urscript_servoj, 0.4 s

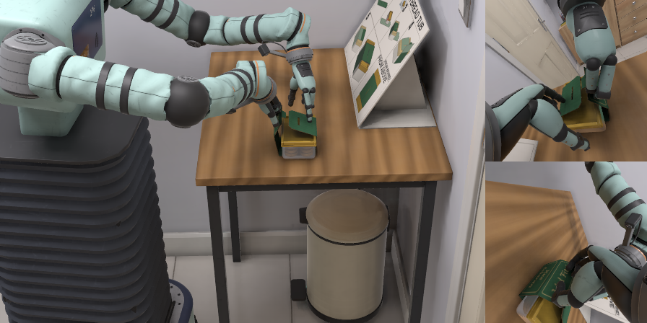R joints 86 25 -89 86 80 -35 -8, 489 106 876, 37 4 -93, -11 99 0, 15, tips 14 20 91, 14 58 91, 5 37 63. L joints 41 32 -19 85 93 -92 3, 537 160 873, -13 -9 -99, -58 81 0, 51, tips 13 4 105, 12 -83 105, 5 -37 63. Torso joints 259. Base. Camera 689 -1441 1868, -15 80 -58, 99 15 -5
servoj([1.4938, 0.4430, -1.5609, 1.4924, 1.3981, -0.6130, -0.1359]) # right
rq_move(209) # right
set_thumb([0.014, 0.020, 0.091]) # right
set_index([0.014, 0.058, 0.091]) # right
set_middle([0.005, 0.037, 0.063]) # right
servoj([0.7162, 0.5644, -0.3247, 1.4818, 1.6282, -1.6128, 0.0545]) # left
rq_move(92) # left
set_thumb([0.013, 0.004, 0.105]) # left
set_index([0.012, -0.083, 0.105]) # left
set_middle([0.005, -0.037, 0.063]) # left
set_torso([0.259])
set_base([0.000, 0.000, 0.0000])

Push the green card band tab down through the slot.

servoj([1.4937, 0.4430, -1.5609, 1.4919, 1.3989, -0.6127, -0.1371]) # right
set_index([0.014, 0.059, 0.092]) # right
set_middle([0.005, 0.036, 0.063]) # right
servoj([0.7032, 0.5663, -0.3259, 1.4960, 1.6242, -1.6088, 0.0562]) # left
rq_move(94) # left
set_thumb([0.014, 0.004, 0.104]) # left
set_index([0.013, -0.082, 0.106]) # left
set_middle([0.006, -0.037, 0.062]) # left
set_base([0.000, 0.000, -0.0002])
